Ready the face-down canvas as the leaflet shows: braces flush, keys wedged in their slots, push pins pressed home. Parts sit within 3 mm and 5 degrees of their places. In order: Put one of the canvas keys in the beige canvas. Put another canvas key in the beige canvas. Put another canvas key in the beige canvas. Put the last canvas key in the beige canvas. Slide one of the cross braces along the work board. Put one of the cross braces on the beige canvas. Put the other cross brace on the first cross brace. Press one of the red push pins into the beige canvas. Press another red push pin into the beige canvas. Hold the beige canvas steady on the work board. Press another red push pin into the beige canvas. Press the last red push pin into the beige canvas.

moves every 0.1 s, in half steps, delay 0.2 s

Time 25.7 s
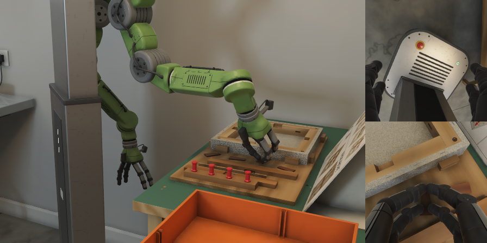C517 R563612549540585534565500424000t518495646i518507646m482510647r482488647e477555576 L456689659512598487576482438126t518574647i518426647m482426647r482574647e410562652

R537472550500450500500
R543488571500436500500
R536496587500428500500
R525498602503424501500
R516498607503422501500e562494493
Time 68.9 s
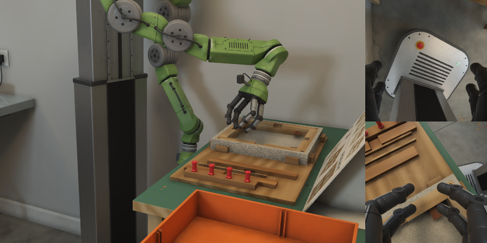C517 R546601576454585475453500588033t518476647i518524647m482524646r482476647e500531592 L507689651493598484472482406126t518574647i518426647m482426647r482574647e482562690

R495498467502572499500e522468444
R496498466502574499500e514476442
R499498467499574498500e505486443
R501498466499572498500e495498446 Le500502500
R502498467501572497500e487500448
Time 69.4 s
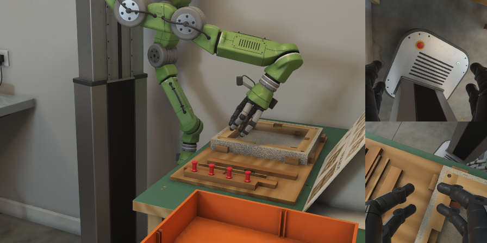C517 R545601569449585509518500598033t518475647i518524647m482524646r482476647e505523578 L507689651493598484472482406126t518574647i518426647m482426647r482574647e481562690

R502498467501572497500e479506451
R504498466499574498500e473512456
R505500465500574500500e469514461
R508498466499572498500
R507500464499572498500
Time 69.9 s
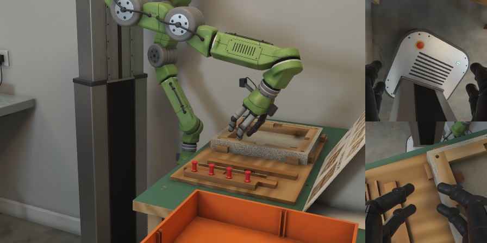C517 R547601561466586538576501565033t518475647i518524647m482524646r482476647e500525566 L507689651493598484472482406126t518574647i518426647m482426647r482574647e482562690

R509498463499572498500
R509498463499572498500
R510498462499574498500
R509500460500574500500
R509500460500572500500e453526502
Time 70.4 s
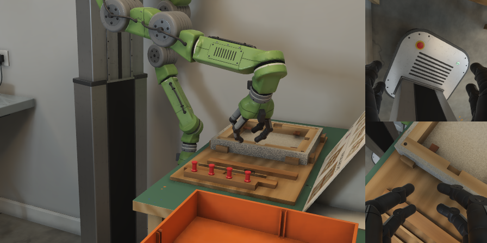C517 R551601551498587550600500505033t518475647i518524647m482524646r482476647e488529561 L507689651493598484472482406126t518574647i518426647m482426647r482574647e482562690

R509498460499572498500e452530508
R511498459499572498500e454528514
R510498457497572499500
R509500456498572501500
R510500454500574500500
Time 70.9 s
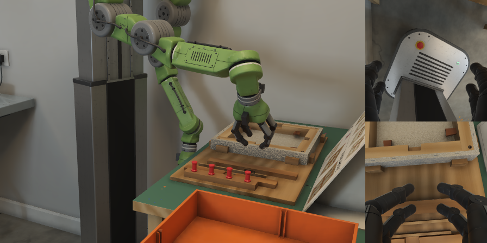C517 R555601541526587542585500447033t518475647i518524647m482524646r482476647e479534562 L507689650493598484472482406126t518574647i518426647m482426647r482574647e482562690

R510500454500574500500
R509500456497572499500
R508498454497572499500
R509500456498574501500
R509500456498572501500
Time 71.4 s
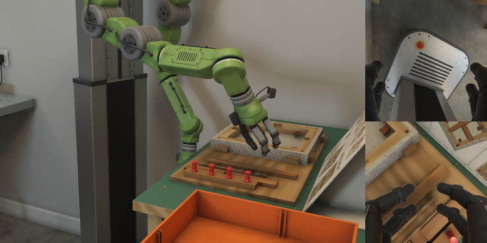C517 R558601526547587514527501404033t518475647i518525647m482524646r482476647e470538568 L507689650493598484472482406126t518574647i518426647m482426647r482574647e482562690

R507504457498568501500
R507512464498556501500
R505524472498544501500
R502538482498530501500
R499546491498518501500
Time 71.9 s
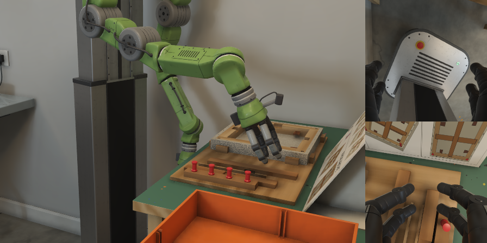C517 R560602515546588488472501404033t518475647i518525647m482524646r482476647e470539570 L507689651493598484472482406126t518574647i518426647m482426647r482574647e482562690

R499530498
hold
R499498503497500499500
hold
hold
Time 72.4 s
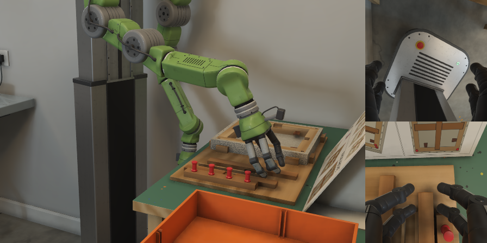C517 R560610512543588480458500409033t518475647i518525647m482524646r482476647e472540569 L507689650493598484472482406126t518574647i518426647m482426647r482574647e482562690

R498516501
R498532501
R498532501
R498522501
R497510502
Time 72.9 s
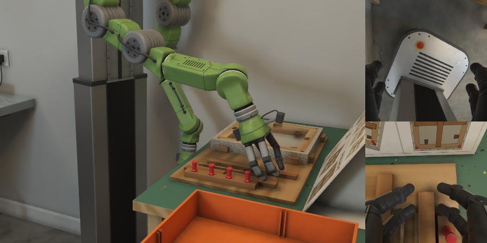C517 R561613512543588480458500409033t518475647i518525647m482524646r482476647e473541569 L507689651493598484472482406126t518574647i518426647m482426647r482574647e482562690

R497502502
hold
Rt500503500i500497500m500498500r500503500
Rt500509500i500494500m500492500r500508500
Rt500505500m500490500r500510500
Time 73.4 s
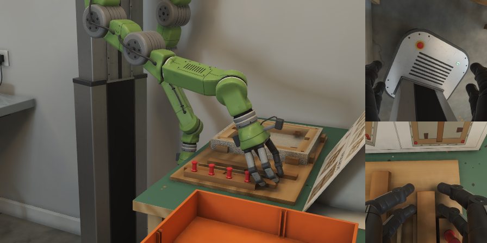C517 R560617512543588480458500409033t518475647i518525647m482524646r482476647e473542569 L507689651493598484472482406126t518574647i518426647m482426647r482574647e482562690

Rt500505500i500494500m500499500r500501500
Rt500504500i500494500m500501499r500499499
Rt500503499i500496499m500493498r500507498
Rt500505497i500492496m500487496r500513496
Rt500508496i500488494m500482494r500518494
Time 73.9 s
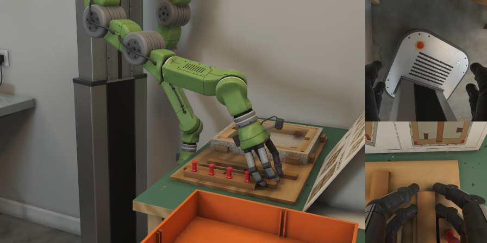C517 R560617512543588480458500409015t518485647i518516647m482522647r482478647e473542569 L507689651493598484472482406126t518574647i518426647m482426647r482574647e482562690

Rt500508496i500488494m500481493r500520493
Rt500505498i500493497r500519493
hold
Rt500496502i500506503m500491497r500509497
Rt500494503i500509504m500493499r500506499
